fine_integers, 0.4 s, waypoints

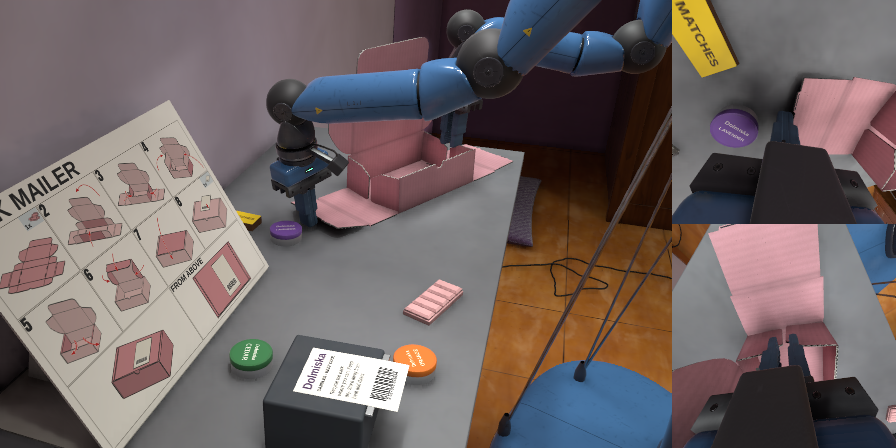R 475 -12 71, 2 4 -100, -98 21 -1, 16. L 555 366 17, -3 -15 -99, -20 -97 16, 0. Base. Camera -116 1183 575, 53 -71 -47, -80 -60 1
47483,-1163,7130,-19493,24098,350,1570,55519,36596,1715,29691,-3105,-231,0,0,0,0

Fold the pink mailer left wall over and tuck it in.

47110,-1172,5978,-19579,24190,418,1800,55240,35101,3805,27521,-2857,-605,0,-1,14,8
